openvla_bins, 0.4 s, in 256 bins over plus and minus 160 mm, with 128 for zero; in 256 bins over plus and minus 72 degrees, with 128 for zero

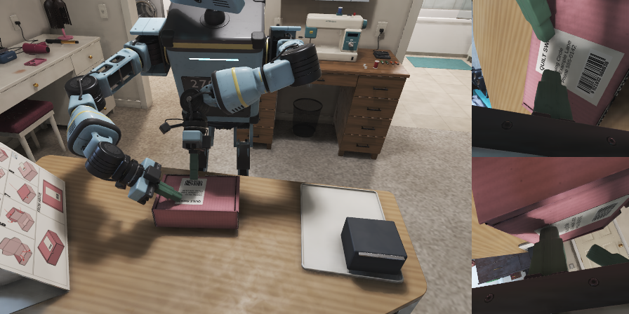R -163 108 834, 76 48 44, 3 -70 72, 0. L -118 53 855, -1 100 -5, 4 5 100, 0. Base. Camera 669, 1 -80 -59

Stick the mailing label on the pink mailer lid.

128 128 128 128 128 128 0 128 167 112 130 128 128 0 128 128 128
